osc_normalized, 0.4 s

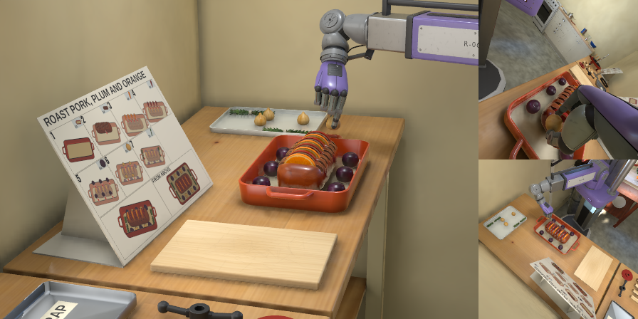R 565 54 107, 11 5 -99, -49 87 -1, 11, tips 15 24 122, 15 67 123, 7 33 73, -8 29 67, -17 31 59. Base. Camera -222 1684 648, 51 -79 -33, -84 -54 -2

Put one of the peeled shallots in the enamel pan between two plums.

[-0.335, 0.322, -0.091, -0.009, 0.002, 0.301, 1.00, 0.000, 0.000, 0.000, 0.000, 0.000, 0.000, 0.000, 0.000, 0.000, 0.000, 0.000, 0.000, 0.000, 0.000, 0.000, 0.000, 0.000, 0.000]
